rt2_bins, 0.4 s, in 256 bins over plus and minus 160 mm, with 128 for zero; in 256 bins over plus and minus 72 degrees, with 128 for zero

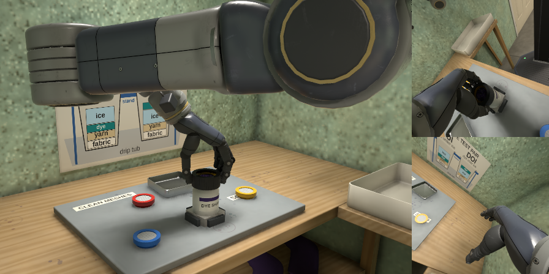R 485 -341 314, 0 0 -100, 100 0 0, 96, tips 15 -12 123, 21 106 124, 4 106 125, -13 107 122, -28 104 102. L 486 9 111, 0 1 -100, 48 88 1, 52, tips 14 -15 124, 21 -82 125, 4 -81 125, -12 -77 122, -28 -79 109. Base. Camera -96 501 398, 74 -62 -26, -64 -77 2

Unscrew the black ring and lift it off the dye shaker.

0 128 128 128 128 128 128 0 128 128 128 128 128 128 128 128 128 128 128 128 128 128 128 128 128 128 127 128 195 158 128 125 127 128 131 127 128 132 127 128 130 128 128 130 128 128 128 128
